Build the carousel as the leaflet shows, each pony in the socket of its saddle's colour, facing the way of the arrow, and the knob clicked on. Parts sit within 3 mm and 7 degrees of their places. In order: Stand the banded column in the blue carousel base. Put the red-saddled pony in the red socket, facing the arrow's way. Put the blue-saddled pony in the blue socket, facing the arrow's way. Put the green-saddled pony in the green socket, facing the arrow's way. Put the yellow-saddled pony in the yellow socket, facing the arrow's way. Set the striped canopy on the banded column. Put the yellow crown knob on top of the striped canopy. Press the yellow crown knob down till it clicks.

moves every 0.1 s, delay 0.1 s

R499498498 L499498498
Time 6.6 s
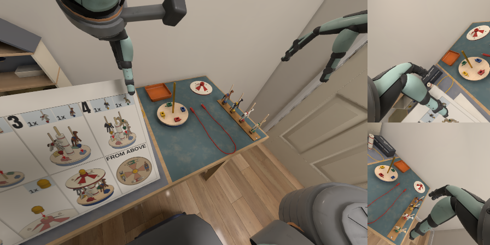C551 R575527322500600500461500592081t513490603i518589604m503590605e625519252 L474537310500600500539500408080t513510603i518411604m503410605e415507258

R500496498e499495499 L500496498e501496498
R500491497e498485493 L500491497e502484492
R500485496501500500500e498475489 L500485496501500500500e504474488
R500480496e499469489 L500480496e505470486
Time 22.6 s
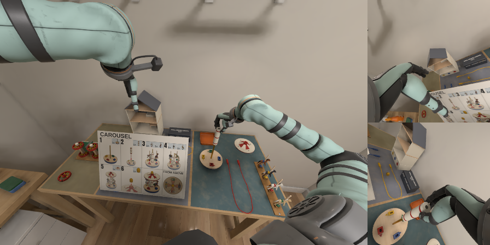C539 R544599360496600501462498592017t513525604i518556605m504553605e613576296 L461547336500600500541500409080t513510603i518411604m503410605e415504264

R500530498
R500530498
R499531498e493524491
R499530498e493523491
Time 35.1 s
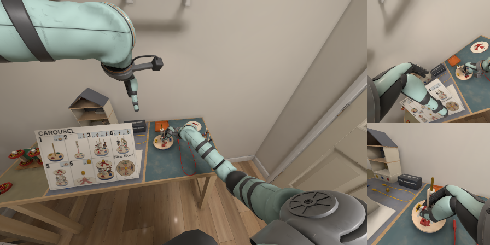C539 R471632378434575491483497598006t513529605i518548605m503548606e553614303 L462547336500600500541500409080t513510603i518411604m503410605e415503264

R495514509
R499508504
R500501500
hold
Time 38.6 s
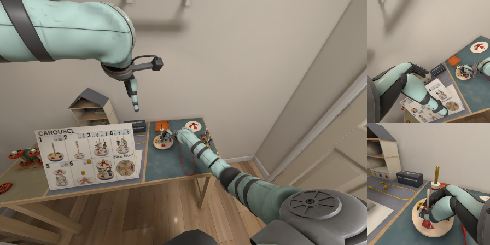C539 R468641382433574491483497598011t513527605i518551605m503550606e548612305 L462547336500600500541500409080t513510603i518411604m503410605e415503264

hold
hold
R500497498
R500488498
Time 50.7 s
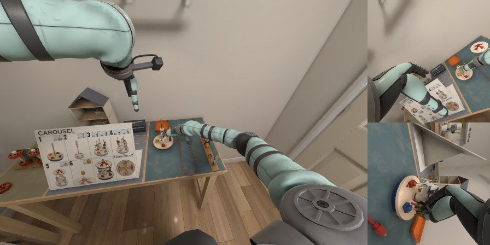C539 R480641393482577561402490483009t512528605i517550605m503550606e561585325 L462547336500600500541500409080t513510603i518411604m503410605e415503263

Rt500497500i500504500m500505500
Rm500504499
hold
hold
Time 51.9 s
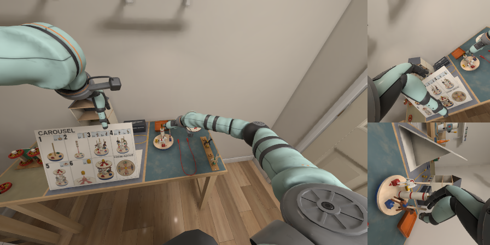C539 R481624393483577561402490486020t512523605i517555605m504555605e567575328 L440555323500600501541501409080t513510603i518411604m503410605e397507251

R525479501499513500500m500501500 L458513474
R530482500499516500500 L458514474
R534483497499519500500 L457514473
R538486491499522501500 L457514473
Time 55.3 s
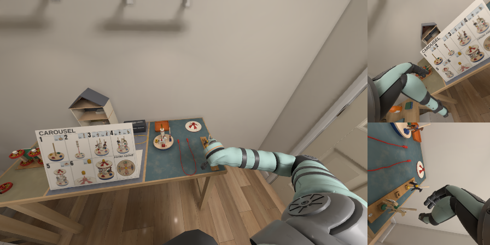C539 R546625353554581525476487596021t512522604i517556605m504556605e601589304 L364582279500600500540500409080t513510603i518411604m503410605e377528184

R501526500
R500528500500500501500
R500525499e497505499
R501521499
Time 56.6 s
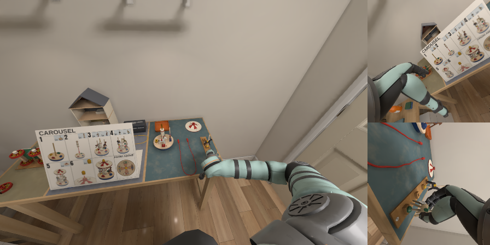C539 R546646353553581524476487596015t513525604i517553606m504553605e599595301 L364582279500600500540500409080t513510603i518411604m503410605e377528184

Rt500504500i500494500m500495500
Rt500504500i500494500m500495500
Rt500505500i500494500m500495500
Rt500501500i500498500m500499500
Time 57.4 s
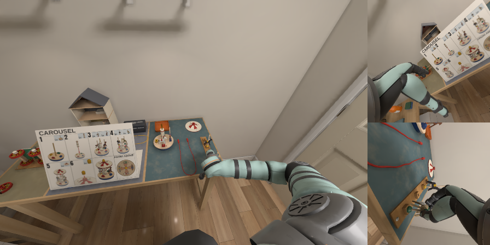C539 R546646353553581524476487596006t513529604i518546605m504548605e599595301 L364582279500600500540500409080t513510603i518411604m503410605e377528184

R500487499
R500481499
R501477499e503492504
R501477500
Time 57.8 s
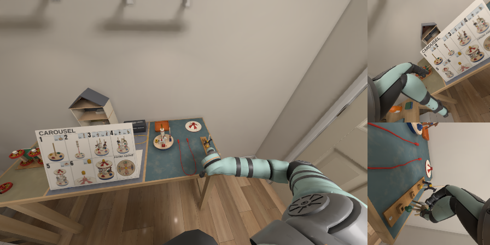C539 R546639353553581524476487596006t513529604i518547605m504548605e600593302 L364582279500600500540500409080t513510603i518411604m503410605e377528184

R501480500
R500488500
R500495499
hold
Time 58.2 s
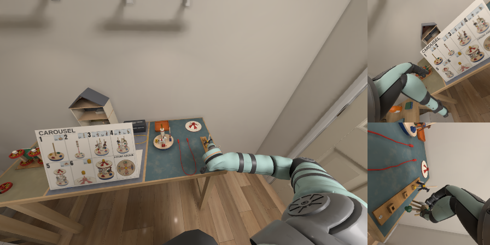C539 R546634353553581524476487596006t513529604i518547605m504548605e601591303 L364581279500600500540500409080t513510603i518411604m503410605e377528184

hold
R504486502500495500500
R508471505500490500500
R511460507500486500500
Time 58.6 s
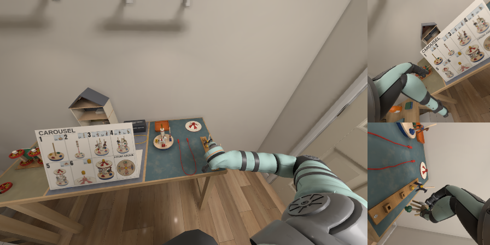C539 R547630354552581527471487595006t513529604i518547605m504548605e602589303 L364581279500600500540500409080t513510603i518411604m503410605e377528184

R513452508500483500500e527437497
R513449508500482499500e525427492
R513449508500483499500
R513450508500483500500
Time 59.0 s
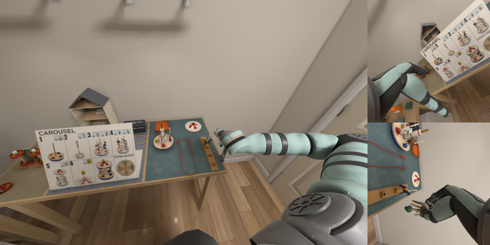C539 R552609358544580540447487584006t513529604i518547605m504548605e613562302 L364581279500600500540500409080t513510603i518411604m503410605e377528184

R513450508500482500500
R513453506500482500500
R515459503500482500500
R518469498501482501500
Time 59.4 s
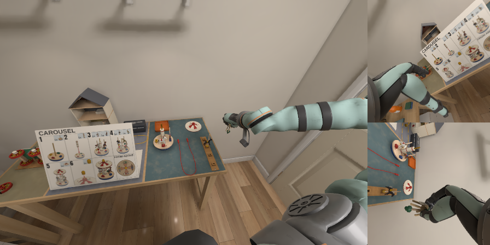C539 R557588362532580551426488567006t513529604i518547605m504548605e615525289 L364581279500600500540500409080t513510603i518411604m503410605e376528184

R522480492500482501500
R526492485500483500500
R528502480500484500500
R524508480499487500500
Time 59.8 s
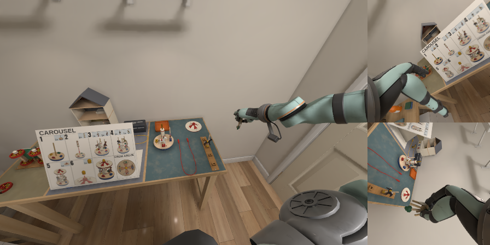C539 R567582358518579558411487544006t513529604i518547605m504548605e611509273 L364582279500600500540500409080t513510603i518411604m503410605e377528184

R518510484499491500500
R508507491499495500500
R501502497 L499499499
R499499499
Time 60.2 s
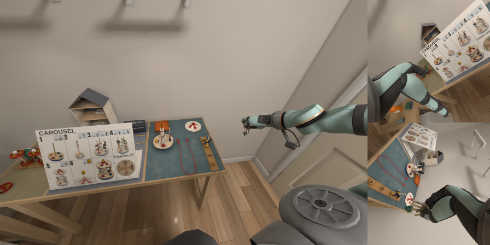C539 R572585352510580559407487533006t513529604i518547605m504548605e615513264 L364581279500600500540500409080t513510603i518411604m503410605e376528184

hold
hold
hold
B500499502
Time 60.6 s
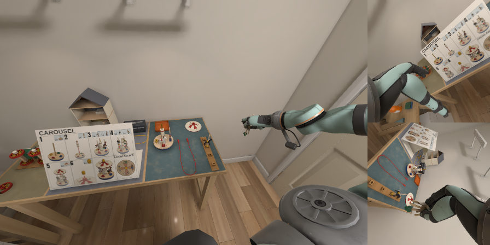C539 R572585352511580559407488533006t513529604i518547605m504548605e616513264 L364582279500600500540500409080t513510603i518411604m503410605e377528184

B500497508
B500494518
B500491527
B501488535
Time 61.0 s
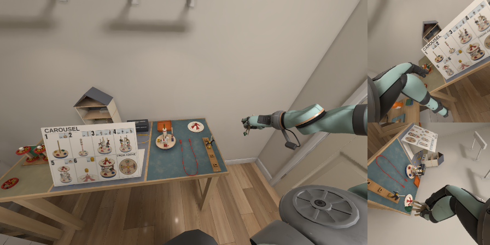C539 R572585352511580559407488533006t513529604i518547605m504548605e616513264 L364582279500600500540500409080t513510603i518411604m503410605e377528184

B501485544
B501483552
B501481558
B501479563
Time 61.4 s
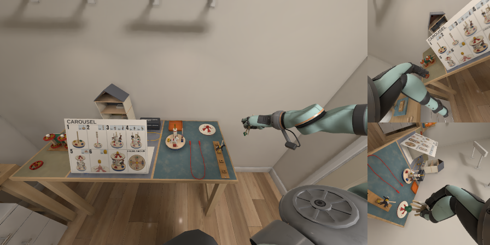C539 R572585352511580559407488533006t513529604i518547605m504548605e616513264 L364581279500600500540500409080t513510603i518411604m503410605e377528184

B502477569
B502476573
B502475576
B502474578
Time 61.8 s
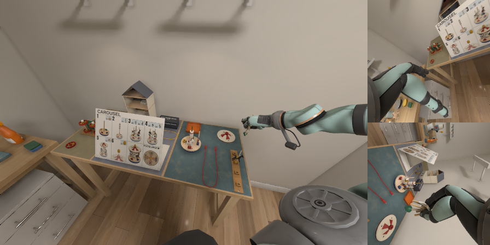C539 R572585352511580559407488534006t513529604i518547605m504548605e615513261 L364581279500600500540500409080t513510603i518411604m503410605e374528187

B502473579
B502473579
B503474577
B503475574
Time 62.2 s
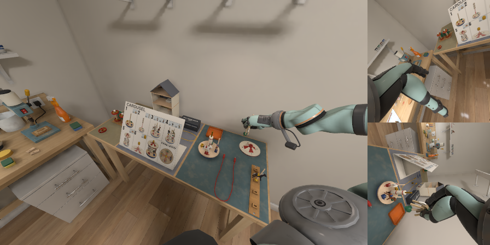C539 R572585352511580559407488534006t513529604i518547605m504548605e615513260 L364581279500600500540500409080t513510603i518411604m503410605e374528187

B502476571
B501478567
B501480562
B501482555
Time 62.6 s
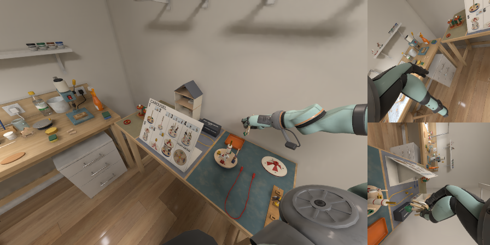C539 R572585352511580559407488534006t513529604i518547605m504548605e615513264 L364581279500600500540500409080t513510603i518411604m503410605e376528184

B501484547
B501486540
B501489532
B501493523
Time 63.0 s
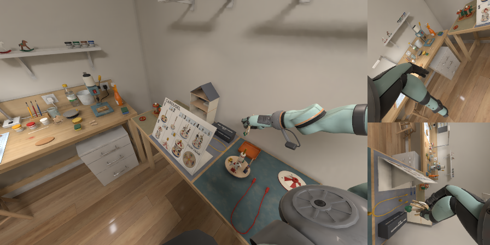C539 R572585352511580559407488534006t513529604i518547605m504548605e615513264 L364581279500600500540500409080t513510603i518411604m503410605e376528184

B500496513
B500498505
hold
hold
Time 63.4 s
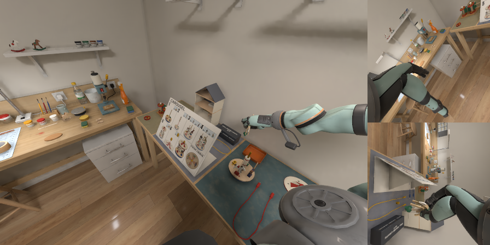C539 R572585352511580559407488534006t513529604i518547605m504548605e615513264 L364581279500600500540500409080t513510603i518411604m503410605e377528184

hold
hold
R506507504500495500500
R511515509500490500500
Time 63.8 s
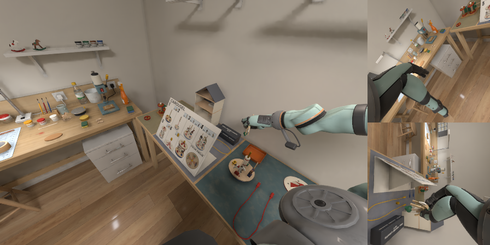C539 R572586352510580559406488532006t513529604i518547605m504548605e616513264 L364581279500600500540500409080t513510603i518411604m503410605e377528184

R514522512501486500500
R517526514501483500500
R518527514501482500500
R518528512501482500500
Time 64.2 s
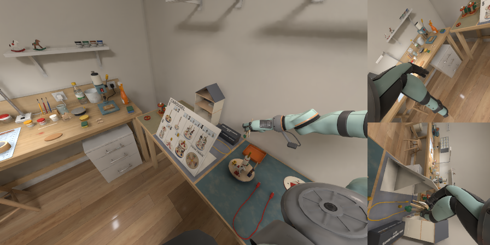C539 R579598359493579561401487506006t513529604i518547605m504548605e620525275 L364581279500600500540500409080t513510603i518411604m503410605e376528184

R517527507501482500500
R517526503500482499500
R517527498500482499500
R517527494501482500500
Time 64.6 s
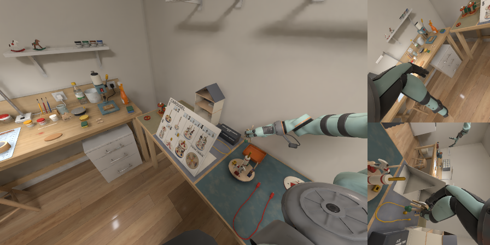C539 R586609361479579557403487481006t513529604i518547605m504548605e619530285 L364581279500600500540500409080t513510603i518411604m503410605e376528184

R517527490501482500500
R517527486500482500500
R516527484500483500500
R514526485501484500500
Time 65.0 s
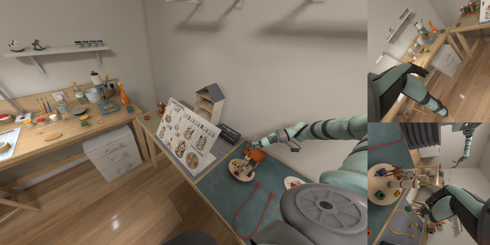C539 R593622356463578550412487455006t513529604i518547605m504548605e615539296 L364581279500600500540500409080t513510603i518411604m503410605e376528184

R508525486501488500500
R502523488500492500500
R496520490
R494516492
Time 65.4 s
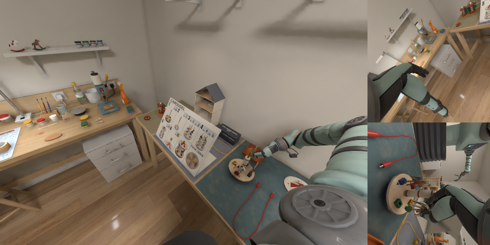C539 R595634351454578543421486441006t513529604i518546605m504548605e613548302 L364581278500600500540500409080t513510603i518411604m503410605e376528184

R496508495
hold
hold
hold
hold
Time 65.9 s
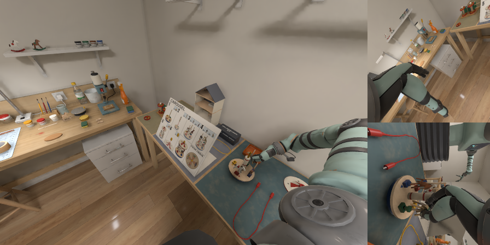C539 R594638350455578543420487441006t513529604i518547605m504548605e612551303 L364581279500600500540500409080t513510603i518411604m503410605e376528184

hold
hold
R499497499
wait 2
R500498498500499500500
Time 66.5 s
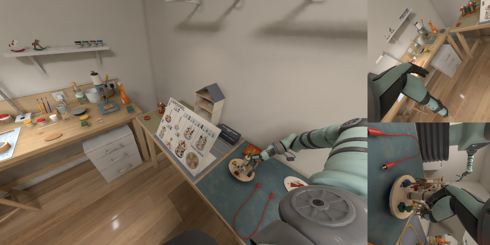C539 R594638350455578543420487441006t513529604i518547605m504548605e613550303 L364581279500600500540500409080t513510603i518411604m503410605e376528184

hold
hold
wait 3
R499501499501501500500
R498503498
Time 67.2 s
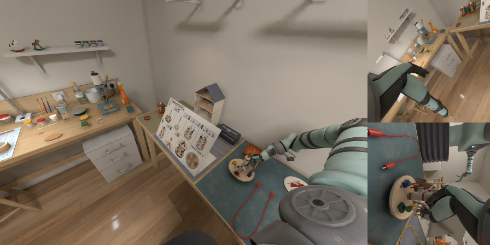C539 R594637349455578543421487440006t513529604i518547605m504548605e613550303 L364581279500600500540500409080t513510603i518411604m503410605e376528184

R498504498
R499504499
hold
hold
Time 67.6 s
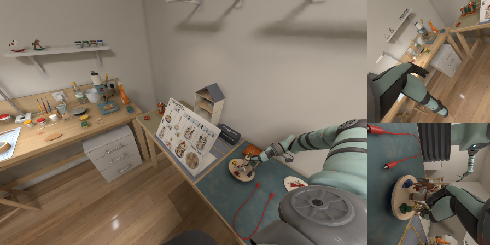C539 R593640349455578544420487441006t513529604i518546605m504548605e612552303 L364581279500600500540500409080t513510603i518411604m503410605e376528184

hold
hold
hold
R500501499
R500503499t501502500
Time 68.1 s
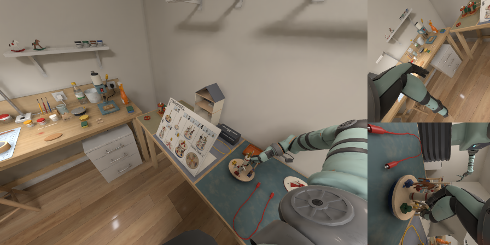C539 R593640349455578544420487441006t513529604i518546605m504548605e612552303 L364581279500600500540500409080t513510603i518411604m503410605e376528184

R500502499t500501500i500499500
Rt500499500i500501500m500501500
Rt500499500i500502500m500502500
Rt500498500i500503500m500503500
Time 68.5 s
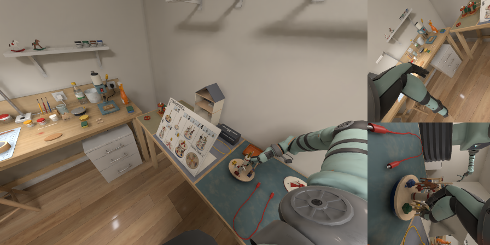C539 R593641349455578544420487441008t513528605i518547605m504549605e612553304 L364581279500600500540500409080t513510603i518411604m503410605e376528184

Rt500497500i500503500m500503500
Ri500505500m500504500
Rt500499500
Rm500503500
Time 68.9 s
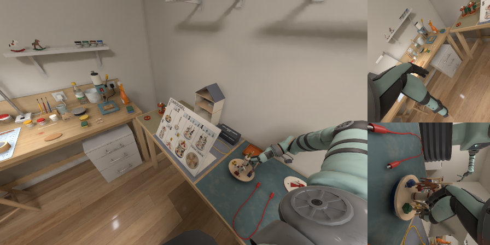C539 R593641349455578544420487441014t513525605i518552605m504552605e612553304 L364581279500600500540500409080t513510603i518411604m503410605e376528184

Rm500503500
R500496498i500501500
R500485498m500503501
R499474499
